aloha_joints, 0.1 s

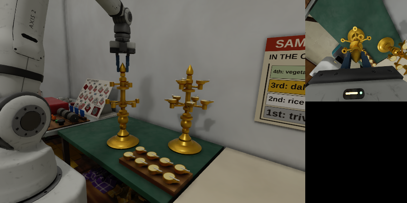R joints -17 8 97 0 74 -34, 502 138 361, 0 0 -100, 78 -63 0, 29. Torso joints 449. Camera -26 -438 369, 78 59 -20, 61 -79 3
[-0.300, 0.147, 1.701, 0.004, 1.291, -0.592, 0.27, 0.449]

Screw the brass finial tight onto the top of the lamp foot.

[-0.301, 0.146, 1.702, 0.002, 1.289, -0.085, 0.20, 0.449]
